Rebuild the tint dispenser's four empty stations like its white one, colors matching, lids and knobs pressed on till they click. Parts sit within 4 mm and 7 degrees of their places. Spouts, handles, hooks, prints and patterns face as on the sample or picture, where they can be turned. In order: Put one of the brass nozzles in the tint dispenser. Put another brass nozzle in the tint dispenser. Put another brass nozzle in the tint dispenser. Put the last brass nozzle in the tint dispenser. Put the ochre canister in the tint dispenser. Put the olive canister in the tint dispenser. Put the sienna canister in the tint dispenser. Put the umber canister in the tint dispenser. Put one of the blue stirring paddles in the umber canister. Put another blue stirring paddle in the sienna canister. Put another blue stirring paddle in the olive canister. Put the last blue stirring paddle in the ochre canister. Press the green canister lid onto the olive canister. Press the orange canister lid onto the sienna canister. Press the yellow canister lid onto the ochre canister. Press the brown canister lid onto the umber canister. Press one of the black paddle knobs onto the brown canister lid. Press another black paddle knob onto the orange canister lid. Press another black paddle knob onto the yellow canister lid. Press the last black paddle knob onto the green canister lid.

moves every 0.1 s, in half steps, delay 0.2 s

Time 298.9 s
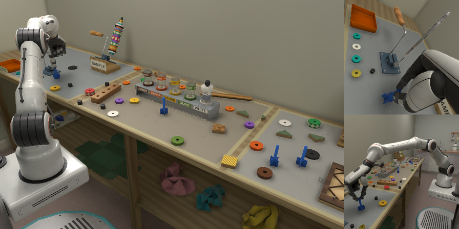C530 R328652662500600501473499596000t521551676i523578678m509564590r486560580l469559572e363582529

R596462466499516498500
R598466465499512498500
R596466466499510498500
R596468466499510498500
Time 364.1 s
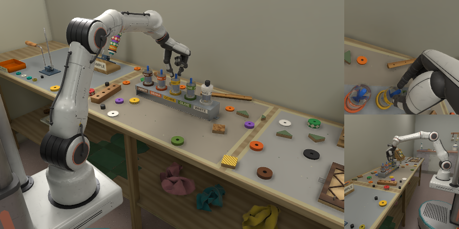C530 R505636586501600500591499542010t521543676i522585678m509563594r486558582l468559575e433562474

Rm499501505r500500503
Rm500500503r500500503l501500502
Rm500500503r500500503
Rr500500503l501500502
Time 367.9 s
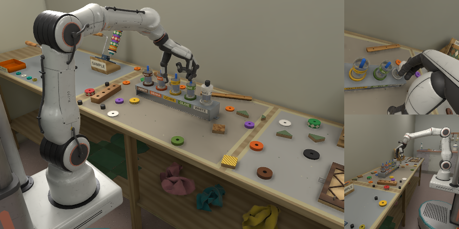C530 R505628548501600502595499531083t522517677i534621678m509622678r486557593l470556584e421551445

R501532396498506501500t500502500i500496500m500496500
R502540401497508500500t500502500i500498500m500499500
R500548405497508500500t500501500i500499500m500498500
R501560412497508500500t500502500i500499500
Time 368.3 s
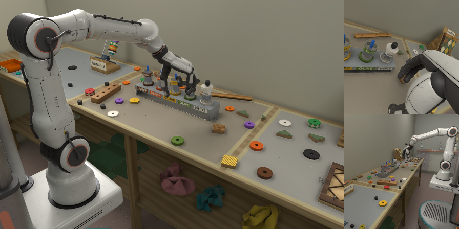C530 R505634525501600502596499527070t521521677i534612678m509612678r486557593l470556584e411551431

R501570425497508500500t500506500i500496500m500497500r500500498l500500498
R502584442t500502500i500499500m500499500r500499500l501500500
R502590458t500499500m500501500r500500501l500500501
R500576477l500500501
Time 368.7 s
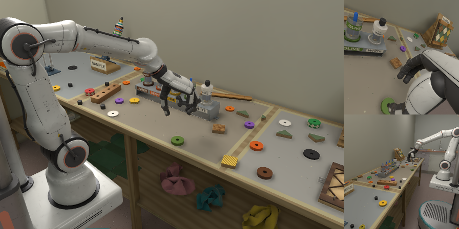C530 R505647506501600501598499522065t521524677i534610678m509610678r486557593l470556584e404552424

R498550491
R500526497
hold
hold
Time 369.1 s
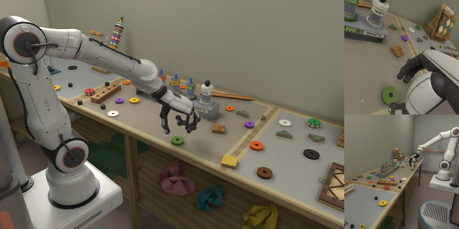C530 R505663500501600501598499521066t521523677i534610678m509610678r486557594l470556585e405551427

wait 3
R500500500
hold
R500500500
hold
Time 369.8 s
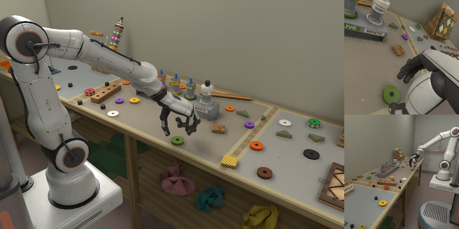C530 R505664500501600500598499521066t521523677i534610678m509610678r486557594l470556585e406551427

hold
R498516501
R498532501
R500538500
R500532500
R500526500
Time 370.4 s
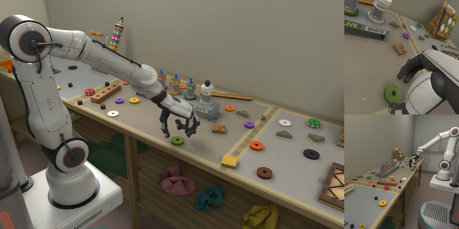C530 R505668501501600500598499521066t521523677i534610678m509610678r486557594l470556585e408551429

R500516500
R499508498
hold
hold
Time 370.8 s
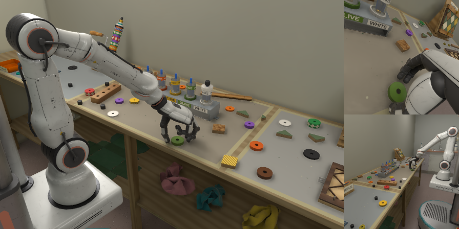C530 R505674501501600500598499521066t521523677i534610678m509610678r486557594l470556585e411551432

hold
Rt500505500i500495500m500495500
R502500499
Rt500505500i500495500
Rt500504500i500495500m500496500
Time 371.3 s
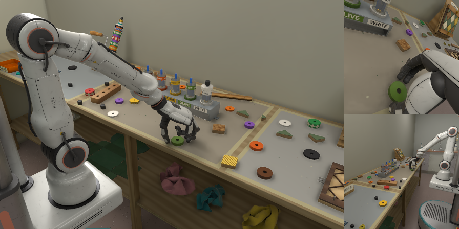C530 R505674501501600500598499521062t521525677i534608678m509608678r486557594l470556585e411551432

Rt500504500i500495500m500496500
Rt500504500i500495500m500496500
Rt500505500i500495500m500496500
Rt500505500i500495500m500496500
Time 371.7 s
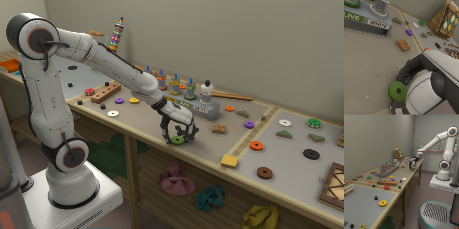C530 R505674501501600500598499521053t521528677i534601678m509603678r486557594l470556585e411551432

Rt500501500i500501500m500496500
Rm500496501
Rt500503499i500498499m500501500
Rt500510498i499494499m500498499r500500498l500500499
Rt501517497i499491499m500495498r500500496l501500496
Rt501520496i499490498m500492497r500500496l501501496
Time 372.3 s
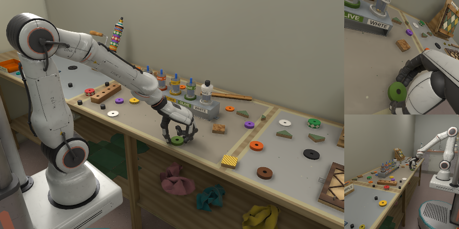C530 R505674501501600500598499521050t521528677i534600678m509598678r486557594l470556585e411551432

Rr500500496l501501496
Rr500500496l501501496
Rt502519497r500500496
Rr500501496l500501497
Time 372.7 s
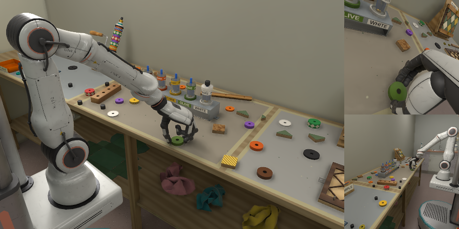C530 R505674501501600500598499521046t521530676i534598678m509598677r486557589l470556581e411551432

Rr499501496l500501497
hold
Rr499501496l500501497
hold
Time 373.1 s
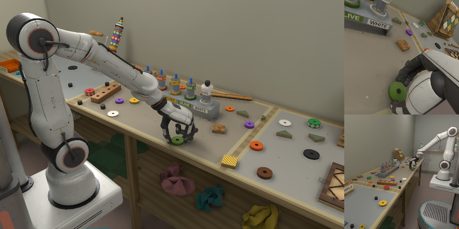C530 R505674501501600500598499521046t521531677i534598678m509598677r486558585l470557577e411551432

hold
Rr500502498l500501498
hold
hold
hold
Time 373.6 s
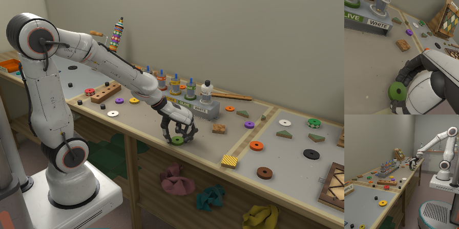C530 R505674501501600500598499521046t521531677i534598678m509598677r486559580l469559573e411551432

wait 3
R501480502500496500500
R503458507500490500500
R507438528500484500500
R512430550500480500500
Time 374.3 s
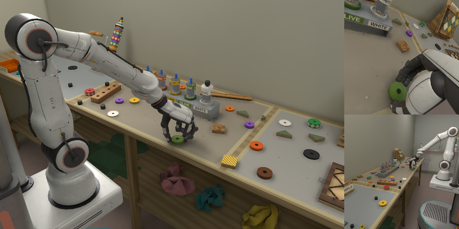C530 R505671501501600500597499523046t521531677i534598678m509598677r486560579l469560572e410551431

R516432564500482500500
R518436573500484500500
R519438577501486502500
R519440580501486502500
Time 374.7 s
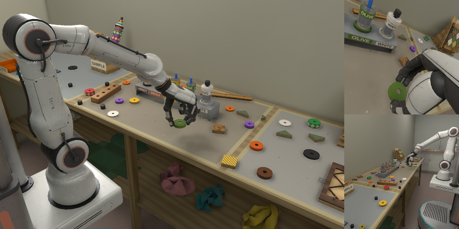C530 R508657512501600500593499536046t521531677i534598678m509598677r486560579l469560572e410551430

R520440582503488500500
R519442580502490499500
R519446580502490499500t503518496i498490498r500501500
R519448580503490500500
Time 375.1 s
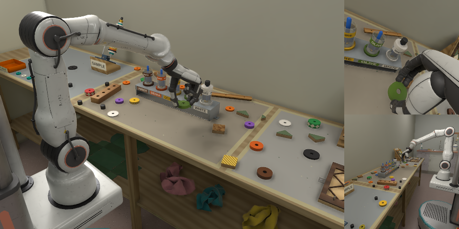C530 R512643530500600500589500545046t521531677i534598678m509598677r486560579l469560572e417551437

R520448582503488500500
R519450585502486499500
R521454586502486499500
R522460588503484500500
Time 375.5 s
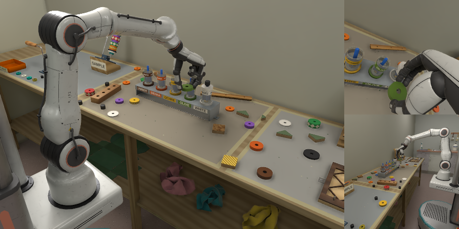C530 R516632549500600499585500552046t522531677i534599678m509598677r486561579l469560572e425552447

R519476585504480499500
R518494576504480499500
R512514550503486500500
R506526521
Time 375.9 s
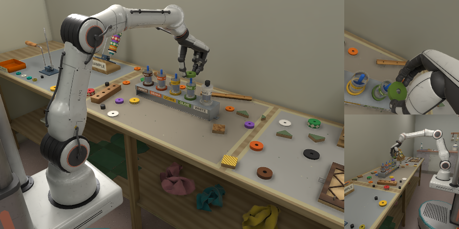C530 R521625568500600499577500564046t522531677i534599678m509598677r486561579l469560572e434556460

R503520503
hold
hold
hold
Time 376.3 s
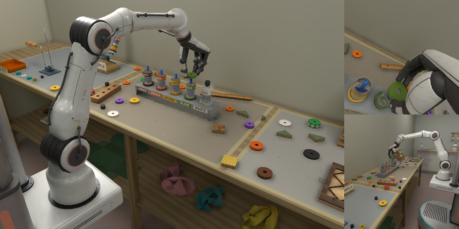C530 R522629573500600500574500567046t522531677i534599678m509598677r486561579l469560572e438559466

Rt500518497
hold
hold
R499498496
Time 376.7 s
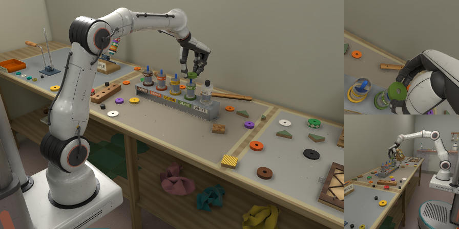C530 R522630573500600500574500567046t522531677i534599678m509598677r486561579l469560572e438559465

hold
hold
hold
R497506497505500493500
R496514495510500487500
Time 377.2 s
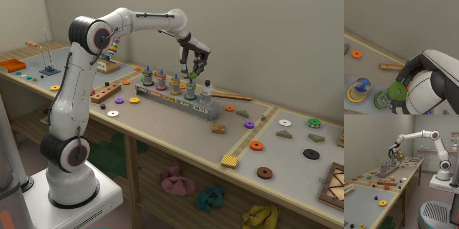C530 R522630573500600500575500567046t521531677i534598678m509598677r486561579l469560572e438559465

R495518494513500484500
R493518495513500487500
R493514495508500494500
R497512493
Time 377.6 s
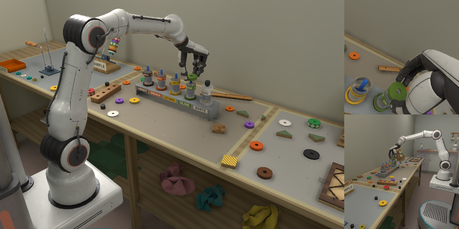C530 R522632573508599506574490566046t521531677i534598678m509598677r486561579l469560572e434557461

R499510496
R500508497
R503506500
R505502503
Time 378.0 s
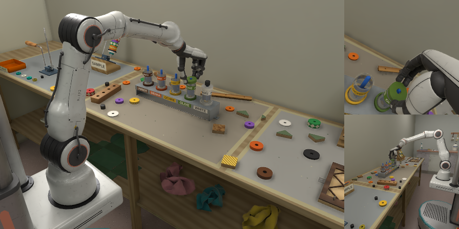C530 R522635572511599510574485566046t521531677i534598678m509598677r486561579l469560572e433556460

R507502505493500508500
R505504503486500514500
R503510500487500513500
R500512497492500509500
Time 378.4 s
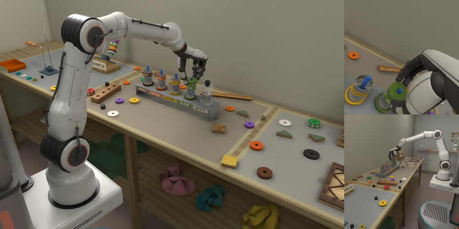C530 R523637573510599509574487566046t521531677i534598678m509598677r486561579l469560572e435557462

R499508496497500505500
hold
Rt503518496m499493498
hold
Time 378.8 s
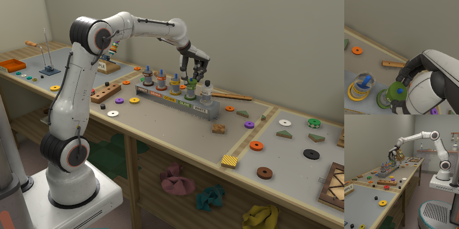C530 R523638573501600501575499567046t521531677i534598678m509598677r486561579l469560572e438559466

Rt503522495i499488497m499491497l501500501
R499508496t504533491i498482495m500486495
R500512497t504536490i498480495m500484495
R500514497t504536490
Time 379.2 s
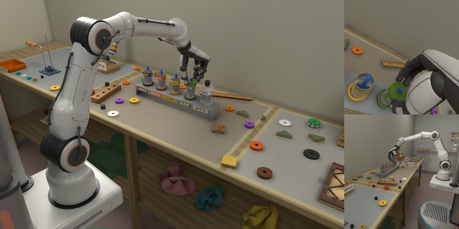C530 R523638573501600501575499567046t521531676i534598678m508598677r486561579l469560572e439560466

R497516497
R497520497
R499522496
R499524496
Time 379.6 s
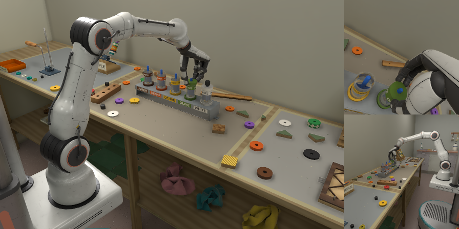C530 R523639573501600501575499567045t521532676i534598678m509597677r486561580l469560573e439560466

R499526496t503537489i497482495
R497528497
R500528497
R500522497
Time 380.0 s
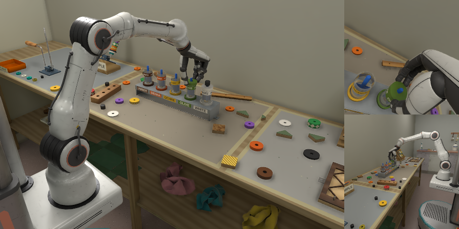C530 R523639573501600501574498567045t521531676i534598678m509597677r486561580l469560573e439559466

R500514497
R500504497
R500498497
R500496497
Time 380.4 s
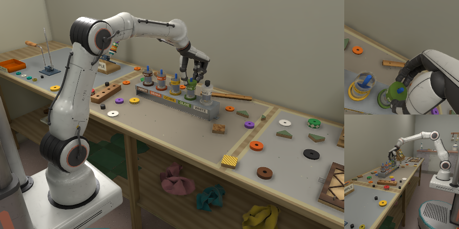C530 R523639573501600501575499567045t521531676i534598678m509597677r486561580l469560573e439560466

hold
hold
R500492497
R500488497
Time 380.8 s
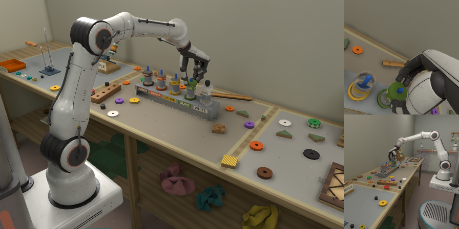C530 R523639573501600500575499567045t521531676i534598678m509597677r486561580l469560573e439560466

hold
hold
hold
R499504498
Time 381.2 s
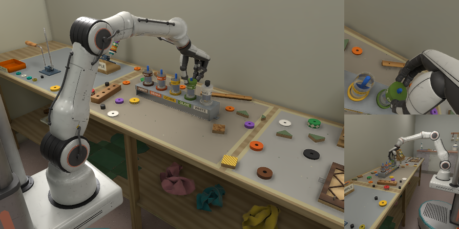C530 R523638573501600501575499567045t521531676i534598678m509597677r486561580l469560573e438559466

R496510498
R496508498
hold
hold
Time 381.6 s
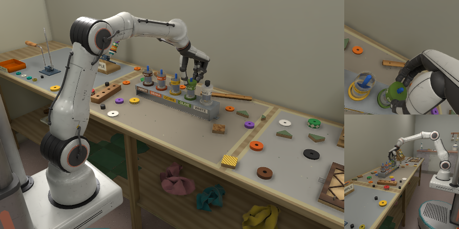C530 R523639573501600501575499567045t521531676i534598678m509597677r486561580l469560573e438559466

Rt502519496i499491498m500492497
Rt499500500i500499500m500499500
Rt500499500i500501500m500501500
Rt500499500i500502500m500502500
Rt500499500i500502500m500502500
R500500497t500498500i500503500m500503500
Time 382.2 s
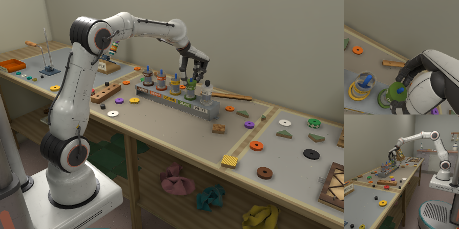C530 R522639573501600501575499567050t521529676i534600678m509599677r486561580l469560573e438559466

Rt500496500i500506500m500507500r500499502l501497503
Rm500506500r500497509l500498504
Rt500499500i499503500r500499507l501497508
Rt501501500r500499504
Rr500500503l500500504
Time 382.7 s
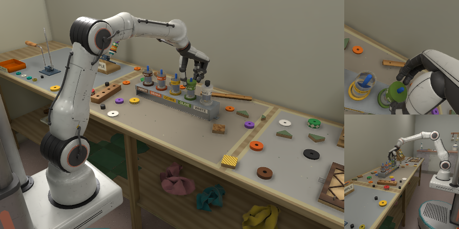C530 R522639573501600501575499567059t521525676i534605678m509605678r486559583l469557575e438559466

Rl500500502
Rt500501500r500500503l500500503
Rr500500503l501499503
hold
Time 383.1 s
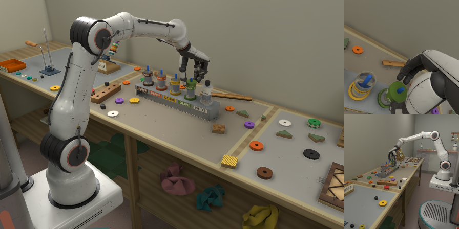C530 R522639573501600501575499567059t521526676i533606678m509606678r486558589l469556581e438559466

R499486498t500496500i500504500m500504500r500499502
R499462498r500499502
R503438495
R509424485
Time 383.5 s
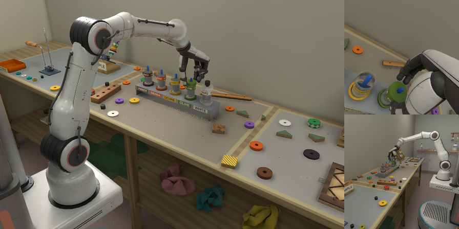C530 R522639573501600501575499567059t521526676i533606678m509607678r486558592l470555584e438559466

R525430467498498501500
R545448441498496501500
R561474420
R568496412500498500500
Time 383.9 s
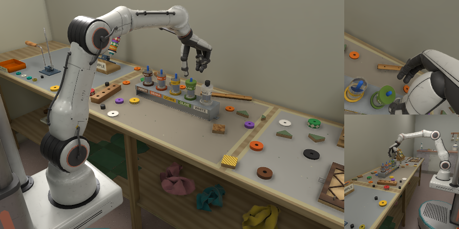C530 R525624570501600500574499567066t521523676i533610678m509610678r486557593l470555584e438558464

R566514413500498500500
R566524413
R565528414
R563532416500500500500
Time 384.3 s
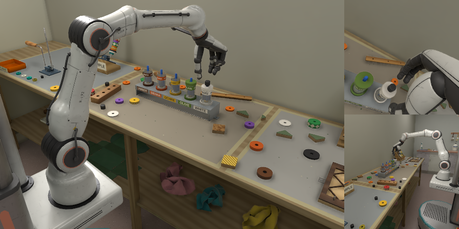C530 R539623552501600500573499569066t521523676i533610678m509610678r486557593l470555584e440557458

R563534416500498500500
R563538416
R561540417
R561540417
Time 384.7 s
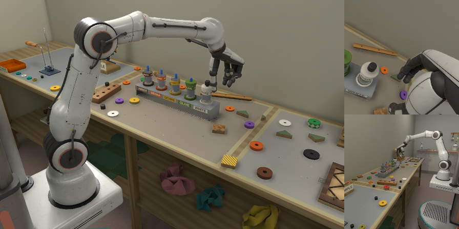C530 R553630534500600501572499570066t521523676i533610678m509610678r486557593l470555584e445558453

R561540417
R561544420499498498500
R560548421
R556552424
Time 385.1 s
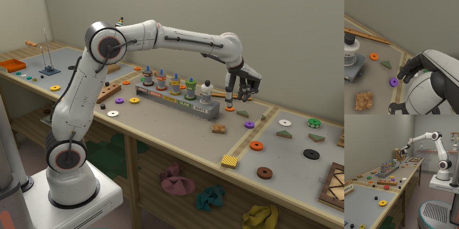C530 R567639516500600501572500570066t521523676i533610678m509610678r486557593l470555584e452560450

R553558429500500497500
R550568434500498497500
R537566450
R520556471
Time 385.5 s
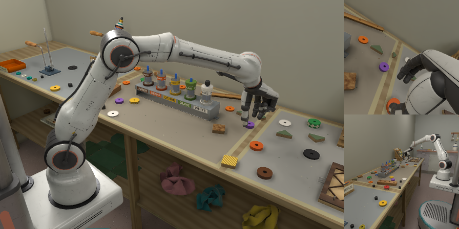C530 R580651499501600500571499571066t521523676i533610678m509610678r486557593l470555584e462565447

R507534489
R500512497
hold
R496496501500500500500
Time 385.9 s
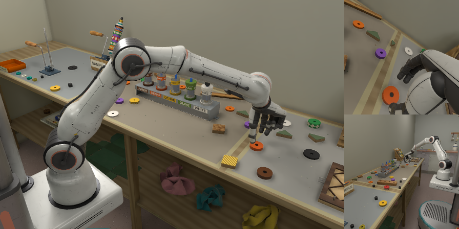C530 R586663492501600501570499571066t521523676i533610678m509610678r486557594l470555584e469570446

R497498500
hold
R497506500
R496522501
